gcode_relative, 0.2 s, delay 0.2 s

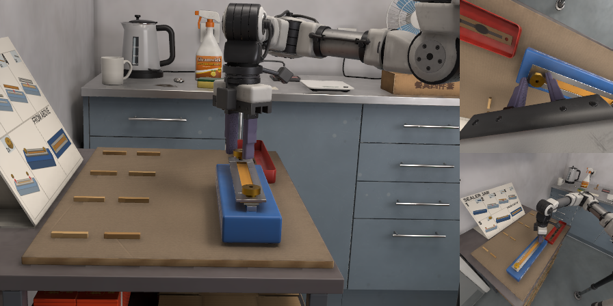R 581 220 94, -1 0 -100, -80 60 1, 37. Base. Camera 316 1296 349, 25 -94 -23, -96 -26 4

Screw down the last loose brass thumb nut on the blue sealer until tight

G91 G1 X0.0 Y0.0 Z0.0 A0.0 B0.0 C0.0 S21.7
